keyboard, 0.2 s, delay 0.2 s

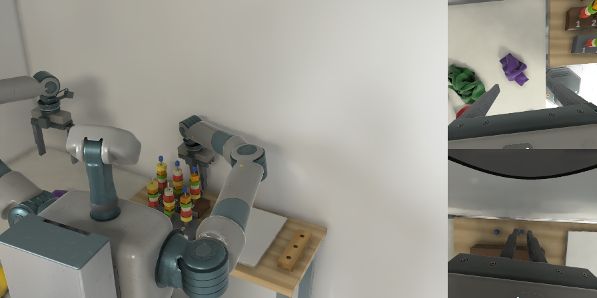R -80 1036 1590, 10 98 15, 83 0 -55, 26. L -556 861 1492, 0 100 0, 92 0 -40, 128. Base. Camera 1090, 0 49 87, 100 -1 0

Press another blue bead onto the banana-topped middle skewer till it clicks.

R> f14
